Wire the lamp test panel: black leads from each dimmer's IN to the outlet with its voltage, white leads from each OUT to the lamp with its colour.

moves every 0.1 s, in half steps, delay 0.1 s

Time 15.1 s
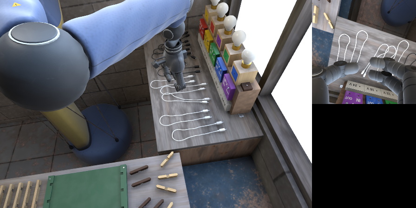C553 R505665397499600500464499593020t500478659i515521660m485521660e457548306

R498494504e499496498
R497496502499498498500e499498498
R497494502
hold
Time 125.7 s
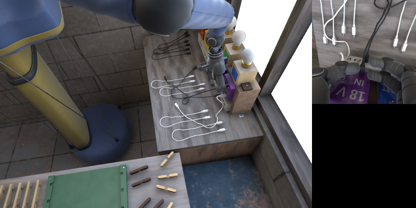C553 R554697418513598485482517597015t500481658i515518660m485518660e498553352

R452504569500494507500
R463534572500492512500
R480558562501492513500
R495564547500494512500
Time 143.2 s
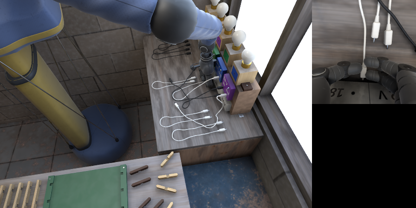C553 R548725449509600501487500599004t500485658i515509659m485514660e503572369

R471442530
R472422523
R475404509500498500500e500454479
R476396495499496503500e495444468
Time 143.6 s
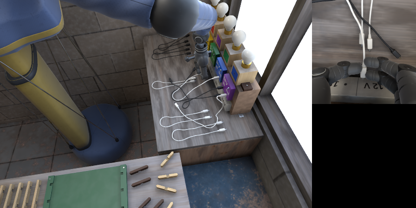C553 R542711454509600501486500599004t500485658i515509659m485514660e503565366

R482392476e488444456
R486398460499498503500e481450446
R494402446e474450439
R501408433499498503500e466452429
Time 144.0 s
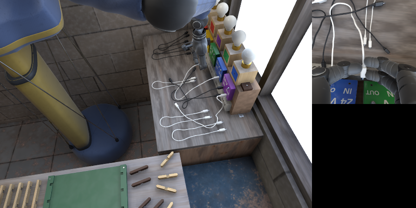C553 R539689448509600502484500599004t500485658i515509659m485514660e499552354

R504418422499496503500e460460426
R510426413e457468430
R519442408498498501500e457472433
R526460404
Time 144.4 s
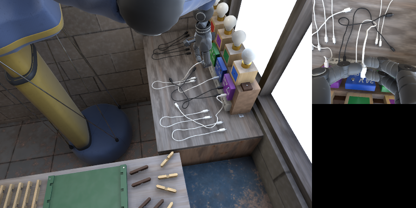C553 R541675434508600502482499598004t500485658i515509659m485514660e492546342

R536480410
R544498417
R548510440
R547512466e507504508
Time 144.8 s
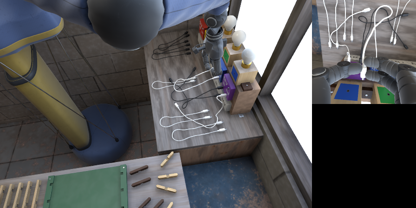C553 R548670414507600502482499598004t500485658i515509659m485514660e484544331

R536508486e513502515
R520504498499498498500e512502514
R505500501
hold
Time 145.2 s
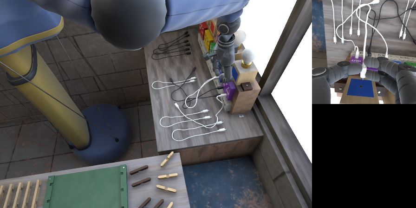C553 R557673409507600502481500598004t500485658i515509659m485514660e485544332

hold
R497496499
hold
hold
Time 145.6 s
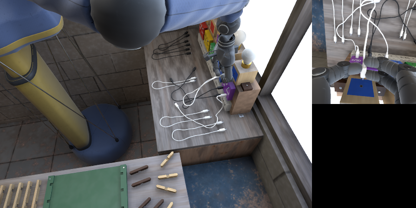C553 R557673409508600502481500598004t500485658i515509659m485514660e485544332

hold
hold
hold
hold
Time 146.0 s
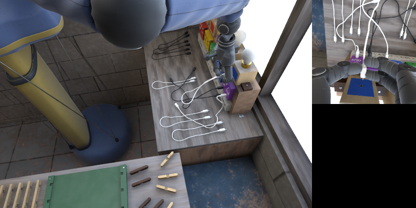C553 R557673409508600502481500598004t500485658i515509659m485514660e485544332

Rt500518489i500485492m500485492
hold
hold
hold
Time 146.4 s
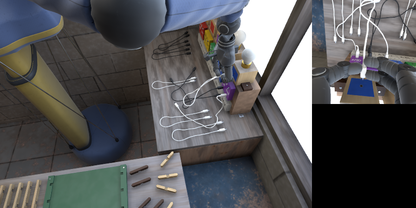C553 R557673409508600502481500598004t500485658i515509660m485514660e485544332

hold
R501496502
R505496501
R508498502
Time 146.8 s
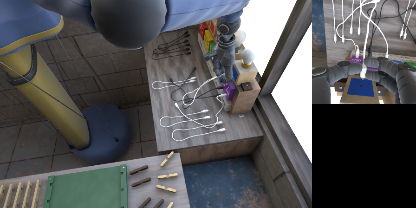C553 R557673409508600502481500598004t500485658i515509660m485514660e485544333

R508498502
R508496502
R506496503
R506496503
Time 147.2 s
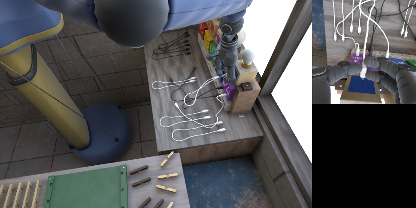C553 R560673409508600502481500598004t500485658i515509660m485514660e486544334

R509496504
R509496504
R506496503
R506496503
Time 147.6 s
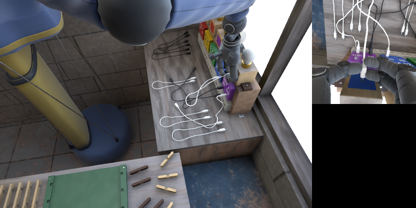C553 R562673409507600501481500598004t500485658i515508660m485514660e487544335

R508496502
R511494503501500497500
R514494504
R515496503
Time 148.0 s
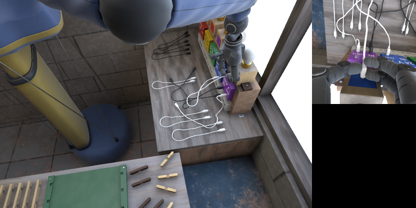C553 R563673409508600502481500598004t500485658i515508660m485514660e488545336

R516496504
hold
hold
hold
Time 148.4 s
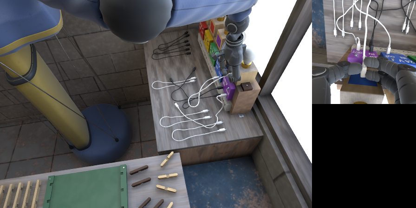C553 R564673409508600502481500598004t500485658i515509660m485514660e488545336

hold
hold
R498498501
hold
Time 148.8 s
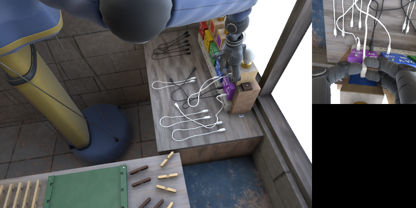C553 R564673409509600502481500598004t500485658i515508660m485514660e488545336

hold
hold
R496496500
hold
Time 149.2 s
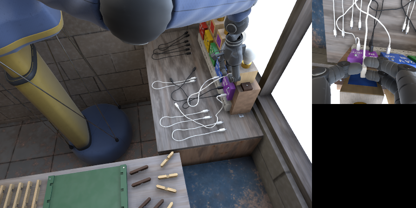C553 R564673409509600502481500598004t500485658i515508660m485513660e488545336

hold
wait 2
Rt500516490i500488493m500487493
Rt500506496i500498497m500495497
Rt500496500i500509500m500504500
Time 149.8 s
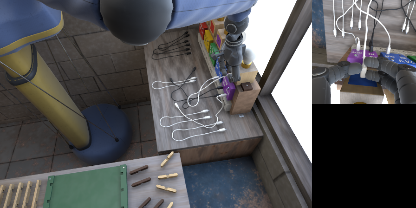C553 R564673409508600502481500598004t500485658i515509660m485514660e487545335

Rt500493501i500512500m500507500
Rt500492501i500512501m500507500
R497496502t500495500i500507501
Ri500502500m500502500
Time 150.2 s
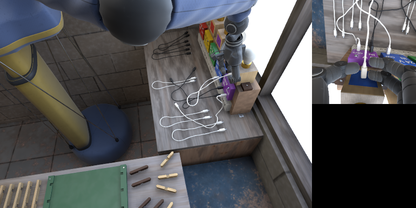C553 R564673409508600502481500598020t500478659i515520660m485520660e487545335

Rt500501500
R501496502t500501500m500499500
R504496502
R501494502
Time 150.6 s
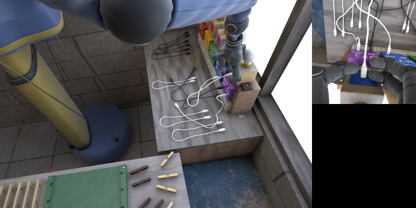C553 R564673409508600502481500598021t500478659i515521660m485521660e488545335

R492490502
R482484501
R474476499
R454468504498498501500
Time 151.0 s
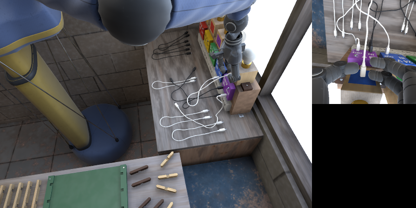C553 R562671409509600502481500598020t500478658i515521660m485521660e486544334

R429464509498494501500
R411472519501484502500
R401486532501472502500
R403502544499458503500e495498491
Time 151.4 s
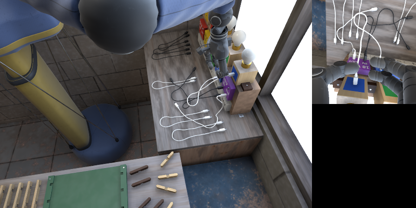C553 R545666413508600503469500595020t500478658i515521660m485521660e480543327

R413516553498446504500e507500508
R422526556499438505500e515504519
R428532555499436505500
R432534555498434504500
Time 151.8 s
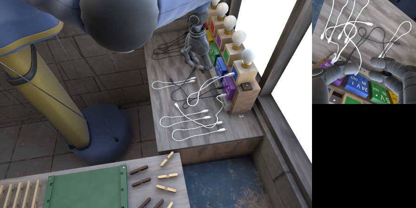C553 R529670423505600504437500577020t500478658i515521660m485521660e482543329

R435538556498432504500
R441544557499432503500
R447550556498432501500e535516549
R453556555498434501500
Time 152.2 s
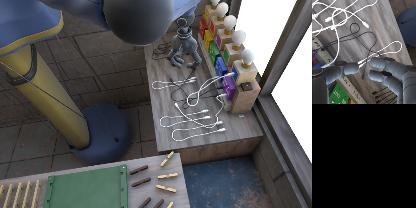C553 R517680434501600503407500537020t500478658i515521660m485521660e488546337

R454560556497434502500
R457566554497438502500
R461572557497442499500
R461576557499452498500e532546572
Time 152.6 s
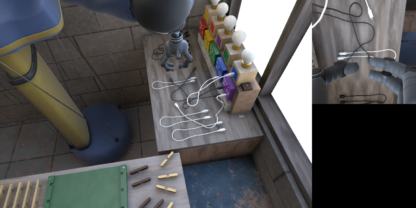C553 R508694446499600501401499490020t500478658i515521660m485521660e498552351

R463574556500464500500e528542569
R470562547500478500500
R478544534500490500500
R485524518
